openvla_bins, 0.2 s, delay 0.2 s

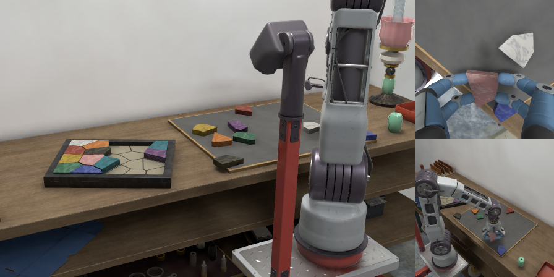R 352 -28 1591, -2 92 38, 26 -37 89, 45, tips 19 -32 132, 18 28 130, -18 25 130, -18 -25 130. Camera 620, 1 -93 -38

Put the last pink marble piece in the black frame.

108 126 122 129 102 117 60 128 128 128 128 128 128 128 128 128 128 128 128
